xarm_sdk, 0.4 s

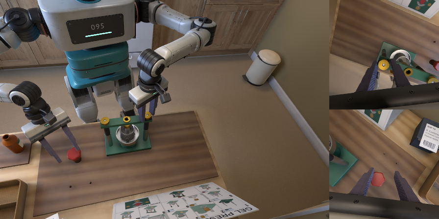R 458 -239 139, 40 12 -91, 31 -95 1, 60. L 469 69 233, 0 0 -100, 28 -96 0, 39. Base. Camera 840 -124 860, -48 35 -81, 44 89 12
right.set_servo_cartesian([458.1, -239.0, 138.6, 179.5, -24.7, 18.3])
right.set_gripper_position(396)
left.set_servo_cartesian([469.4, 69.3, 233.1, -179.9, 0.0, 16.3])
left.set_gripper_position(256)
base.move(0.0, 0.0, 0.0)

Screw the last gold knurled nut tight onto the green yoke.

right.set_servo_cartesian([457.9, -239.1, 138.8, 179.5, -24.7, 18.3])
left.set_servo_cartesian([469.5, 69.5, 233.1, -179.9, 0.0, 65.8])
base.move(-0.1, 0.0, 0.0)
